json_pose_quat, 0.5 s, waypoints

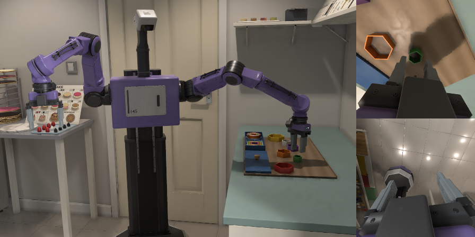R 521 -388 1064, 0 0 -100, 0 -100 0, 94. L 355 688 853, 0 0 -100, 93 37 0, 43. Camera 1881 -90 1344, -97 14 -20, 14 99 -2
{"right": {"position": [0.521, -0.388, 1.064], "rotation": [0.000, 1.000, 0.000, 0.000], "gripper": 0.094}, "left": {"position": [0.355, 0.688, 0.853], "rotation": [0.000, -0.559, -0.829, 0.003], "gripper": 0.043}}

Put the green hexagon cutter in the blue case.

{"right": {"position": [0.521, -0.389, 1.064]}, "left": {"position": [0.354, 0.688, 0.814], "rotation": [0.001, -0.556, -0.831, -0.001]}}
